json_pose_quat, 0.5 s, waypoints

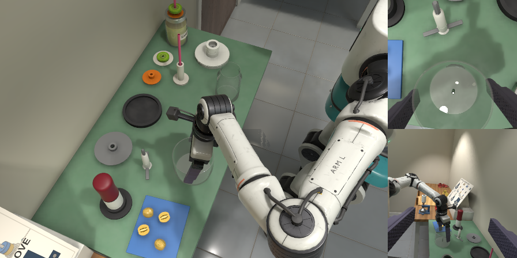R 373 -109 472, 0 99 -13, 100 0 -1, 128. L 362 419 66, 18 10 -98, 50 -87 0, 115. Base. Camera 125 742 897, 30 -42 -86, -82 -58 0
{"right": {"position": [0.373, -0.109, 0.472], "rotation": [0.470, -0.531, -0.529, -0.465], "gripper": 0.128}, "left": {"position": [0.362, 0.419, 0.066], "rotation": [0.025, -0.962, -0.255, -0.099], "gripper": 0.115}, "base": [0.000, 0.000, 0.000]}

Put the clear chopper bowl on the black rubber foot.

{"left": {"position": [0.423, 0.402, 0.106], "rotation": [0.028, -0.962, -0.254, -0.099], "gripper": 0.106}, "base": [-0.001, 0.000, 0.000]}
